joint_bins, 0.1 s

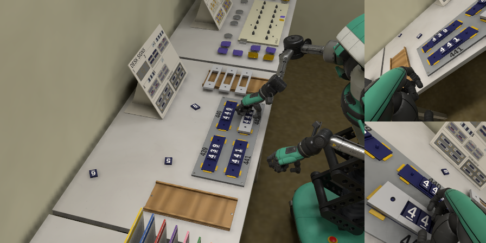R joints 87 45 -85 119 39 -89 89, 518 -110 802, 0 -1 -100, 97 -24 0, 24, tips 16 20 106, 17 74 107, 6 44 74, -10 40 66, -22 39 60. L joints 97 103 -81 135 80 -56 22, 433 321 891, 0 -1 -100, -97 24 0, 30, tips 16 -16 107, 16 -78 108, 6 -43 74, -10 -40 66, -21 -39 60. Torso joints 161. Base. Camera 754 1489 2023, 3 -79 -62, -100 -4 0

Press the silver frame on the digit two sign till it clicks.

127 128 127 126 126 130 128 66 128 128 128 128 128 128 128 128 128 128 128 128 128 128 128 128 127 128 127 128 128 128 79 128 128 128 128 128 128 128 128 128 128 128 128 128 128 128 128 128 128 128
